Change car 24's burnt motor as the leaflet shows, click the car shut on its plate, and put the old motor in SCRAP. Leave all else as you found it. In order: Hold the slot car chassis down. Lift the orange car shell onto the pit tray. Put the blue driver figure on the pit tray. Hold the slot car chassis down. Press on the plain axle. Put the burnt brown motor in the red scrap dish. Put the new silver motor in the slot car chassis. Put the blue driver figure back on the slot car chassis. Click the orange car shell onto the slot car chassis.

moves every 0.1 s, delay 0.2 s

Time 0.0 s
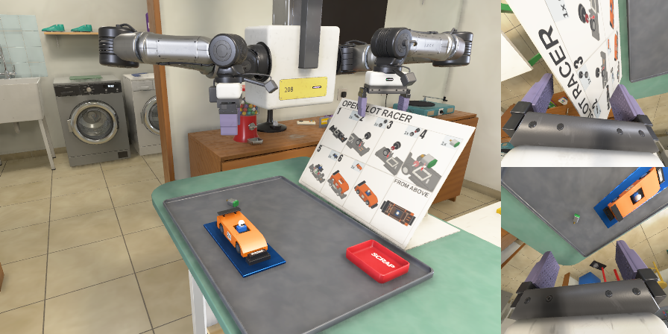C522 R489555452502600498498498400094e413509485 L589551475500600499400500504094e655511523

hold
R500498500 L500498500
R500493500e500493500 L500493500e500493500
R500486500e500485500 L500486500e500485500
R500480500e500480500 L500480500e500480500
R500476500e500478500 L500476500e500478500
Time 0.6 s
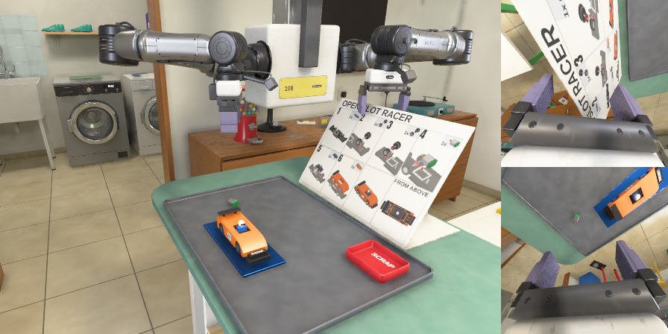C522 R489552452502600498498498400094e413505485 L589548475500600499400500504094e655507523

R500473500e500476500 L500473500e500476500
R500476500e500477500 L500476500e500477500
R500478500e500478500 L500478500e500478500
R500478500e500477500 L500478500e500478500
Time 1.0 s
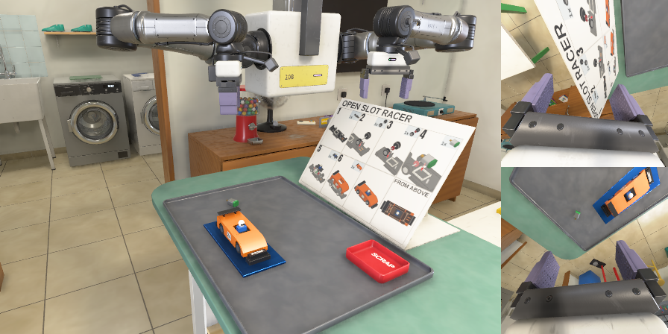C522 R489541452502600498498498400094e413495485 L589537475500600499400500504094e655497523

R500478500e500477500 L500478500e500477500
R500479500e500478500 L500478500e500478500
R500479500e500479500 L500478500e500478500
R500478500e500479500 L500479500e500479500
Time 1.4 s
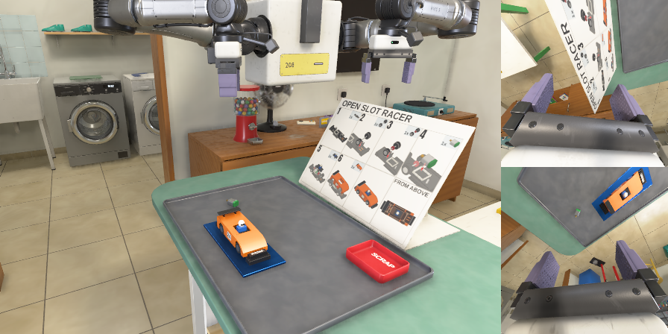C522 R489531452502600498498498400094e413485485 L589527475500600499400500504094e655487523

R500480500e500480500 L500481500e500480500
R500484500e500481500 L500484500e500482500
R500491500e500487499 L500490500e500487500
hold
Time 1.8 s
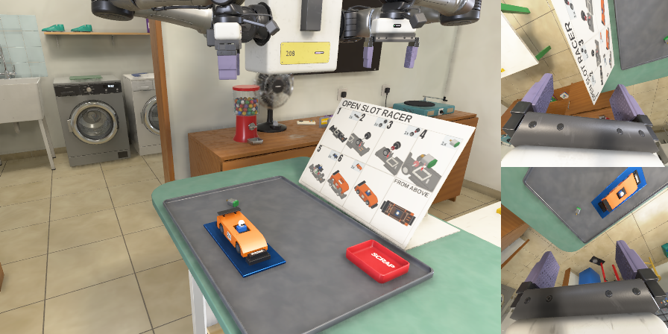C522 R489522452502600498498498400094e413476486 L589519475500600499400500504094e655478523

R500499500
hold
hold
hold
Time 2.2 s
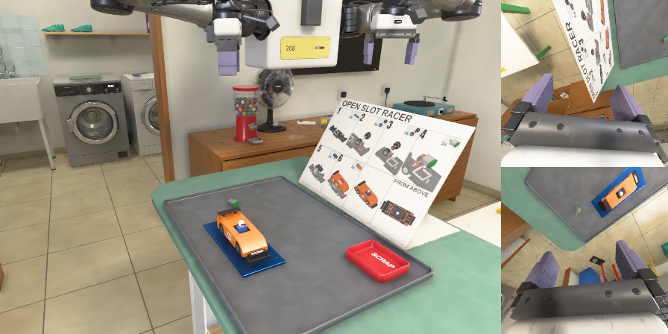C522 R489522452502600498498498400094e413475485 L589518475500600499400500504094e655477523

B500499500
B500493500
B500485500
B500476500
B500467500
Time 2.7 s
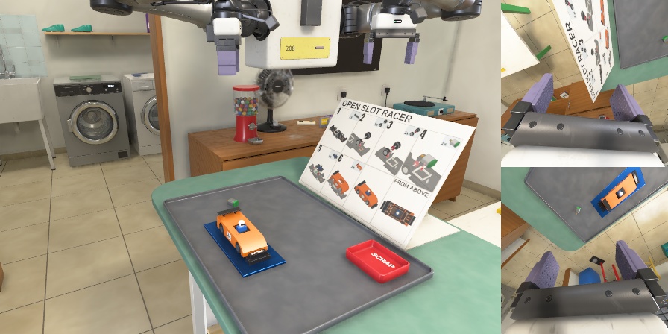C522 R487522451502600499498499400094e410475484 L587518474500600499400500504094e652477521

B500459501
B500452501
B500446501
B500441500
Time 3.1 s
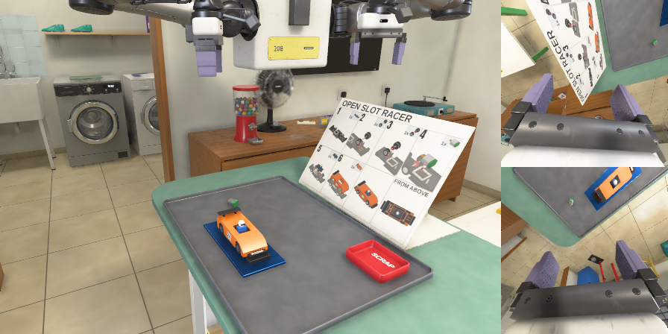C522 R474522443502600498498498400094e395475475 L574518467500600499400500504094e637477513

B500437500
B500434501
B499432501
B499432501
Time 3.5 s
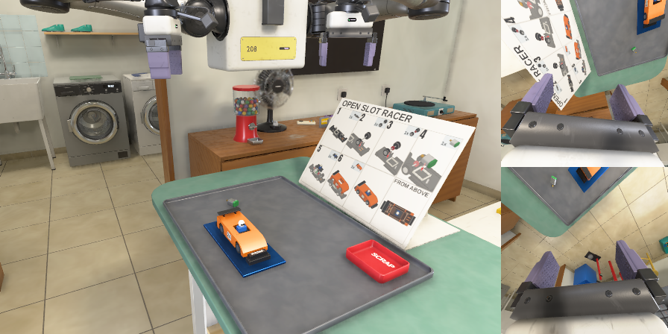C522 R450522430502600498498498400094e371475462 L550518454500600499400500504094e613477500

B500433501
B500435501
B500437501
B500440500
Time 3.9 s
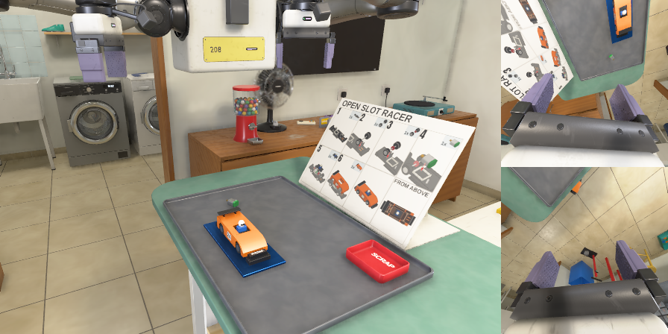C522 R424521416502600498499498400094e345475448 L524518440500600499400500503094e586477487

B499445500
B499452501
B500459501
B500467500
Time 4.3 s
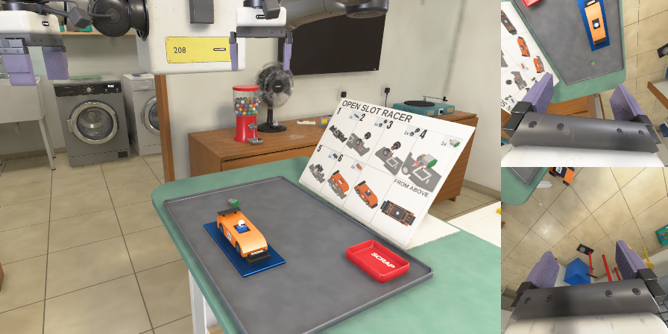C522 R401521404502600498499498400094e323475436 L501518427500600499400500503094e565477475

B500475500
B500483500
B500492500
hold
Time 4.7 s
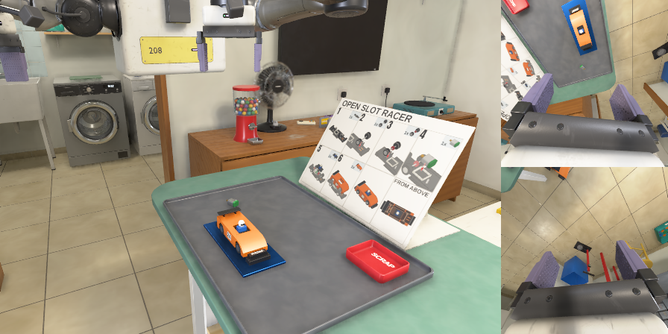C522 R389521397502600498499498400094e313475430 L489518421500600499400500503094e554477469

hold
R501508501501500498460 L501504500499499500482 B500500500
R500516500502500496460 L500508498498498500500
R501527500504500492460 L501513498498497499500
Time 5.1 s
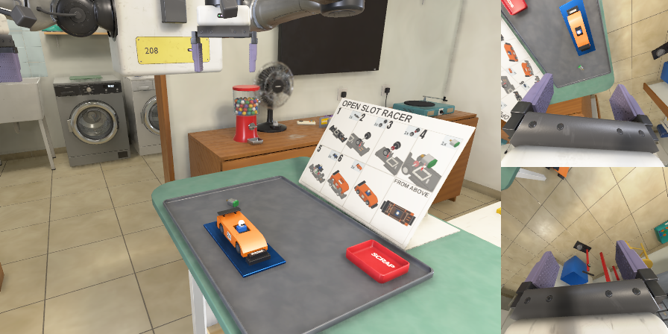C522 R389522397502600499499499400094e313477430 L489518421500600499400500503094e554477469

R503537501506500489500e497578508 L503517497497496499500
R505545502507500488500e501575513 L504521496496495499500
R505549502507501488460e503559517 L503523496495495499500
R511548501508503487460 L502523496495495499500
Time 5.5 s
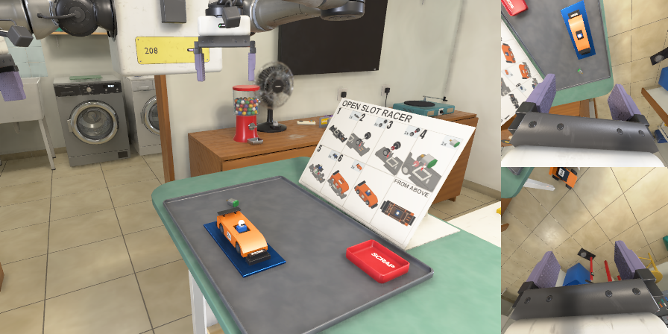C522 R390535397516599506499506400081e311505433 L489524419501600495400501498078e555481470

R518545499508504488460 L503524496496494499500
R528539497508507490460e517537498 L504524495495494499500
R536533496509509493460e525543493 L504523495495494499500
R543526495509510496460e532543488 L504523496495494499500
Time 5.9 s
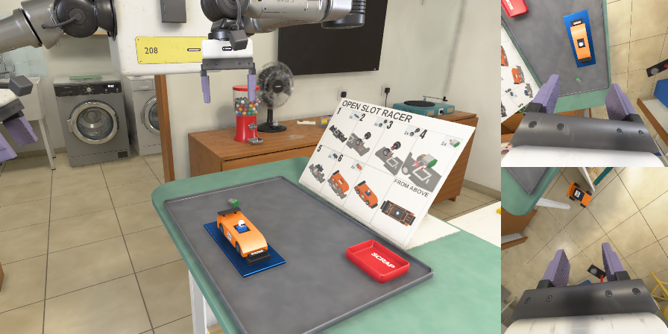C522 R396556397534593517497519402045e316524436 L491535417504599488401502489076e556487470

R547519494508511498500e538539485 L504523496495495499500
R548514494507512499500e541536485 L503523495495495499500
R549512494507512500500 L503523496496494499500
R549511494508512500500 L503524496496494499500
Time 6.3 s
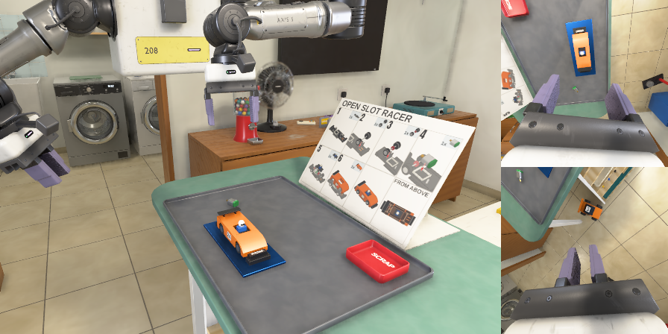C522 R415567395542588523483533407009e332541430 L492545415507598481402503480076e556493470

R549511494508512500500 L504523496495495499500
R548511494508512500500 L504523496495495499500
R548511494507512500500 L503523496495494499500
R549511493507512501500 L503524496495494499500
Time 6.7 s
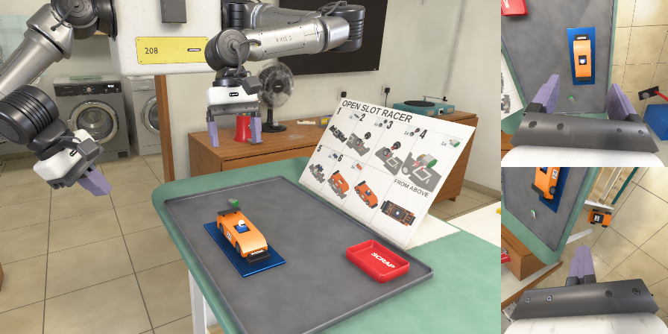C522 R437572393546585526466544417000e352552425 L494556414510596476404503472076e555499471

R549511493508512500500e547515495 L503524496495494500500
R549511494508512500500 L504523496495495499500
R549512494507512500500 L504523497496495499500
R548512493507512500500 L502523496496495499500
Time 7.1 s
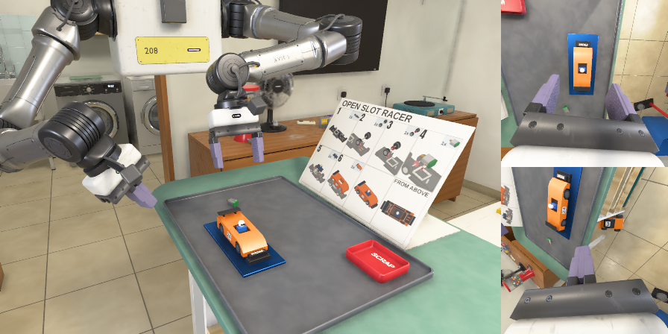C522 R459577390550582528452553430000e373558422 L495566412514594470407502463076e554506471

R548512493508512500500 L502523496496496499500
R549512494507512500500 L502524497497496499500
R548513495507512500500 L503523498497496500500
R546517499506510500500e543501506 L502524499497497500500
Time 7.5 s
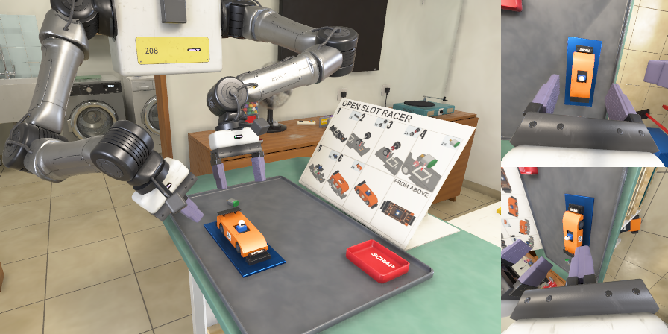C522 R481582388555579528441560447000e392559421 L497577410518592466410501456076e552513471

R543522504505508500500 L501523499
R536524509503506500500 L501521500499499500500
R527523511501504500500 L500518499499499500500
R516519509 L500513499
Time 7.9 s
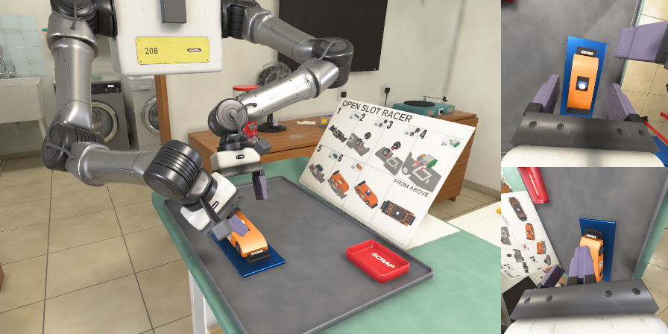C522 R501590389558577528434564461000e410559425 L497587409520591463412500453076e550519472

R509513507500501500500 L499508500
R505507504 L500505500
hold
R500501500
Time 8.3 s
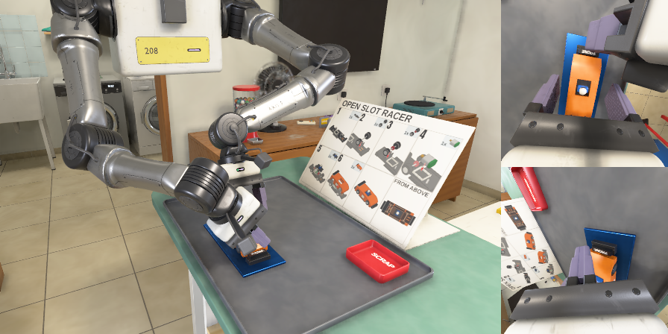C522 R508597393559576527433564463000e414560427 L497592409520591463412500452076e549522472

hold
hold
R500506501 L499506501
R500511501 L498513501
R500513501 L498520501
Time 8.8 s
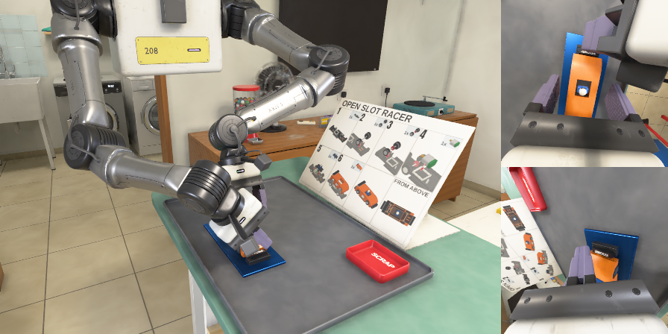C522 R508598393559576527433564463000e414560428 L498593409520591463412500452076e549522472

R500512500 L500523501e493509500
R501508500 L500520501
R500505500 L500515500
R500504500 L500510500
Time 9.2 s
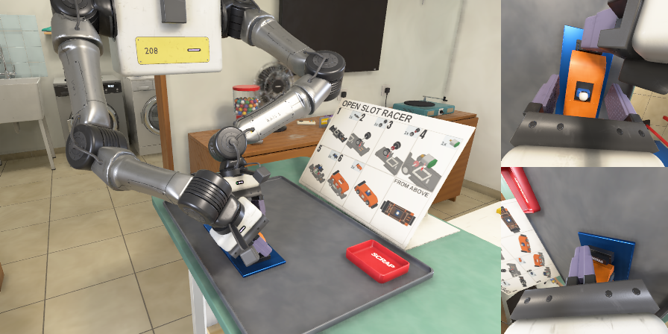C522 R508603393559576527433564463000e415560428 L497602410520591463412500452076e546526473

R500504500 L500505500
R500505500
R500507500
hold
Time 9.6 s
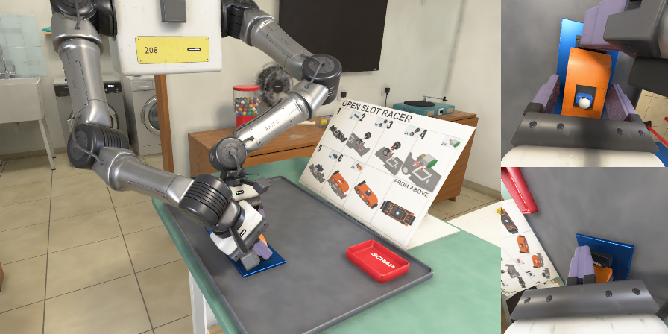C522 R509604393559576527433565463000e416560429 L497605409520591463412500452076e545528473

hold
hold
L500500500500500500460
L500500500500500500460
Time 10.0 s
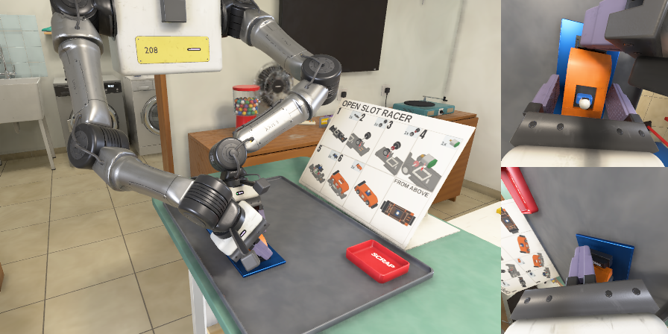C522 R509604393559576528433565464000e416560428 L497605409520591463412500452076e545528473

L500500501500500500460
L500500501500500500460
L500500500500500500460
L501500500500500500460
L501500500500500500490
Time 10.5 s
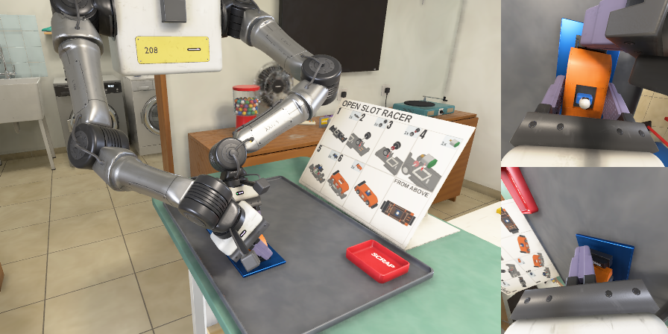C522 R509604393559576528433565464000e416560428 L497605410520591463412500452058e545528473

L501499500500500500490
L500498500500500500490
L500496500
L500495500499500499500
L500495501
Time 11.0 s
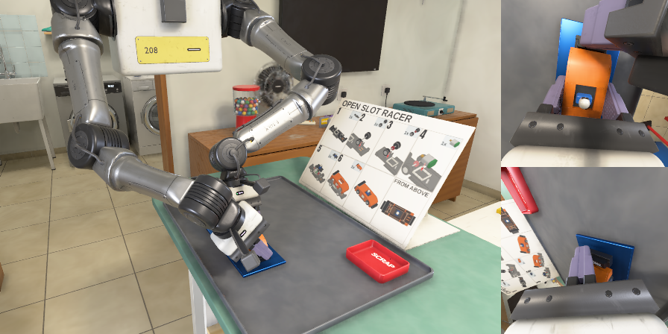C522 R509604393559576528433565464000e416560428 L497605409520591463412500452058e545527473

L500494501500500500500
L500495500501500501500
L500497500
hold
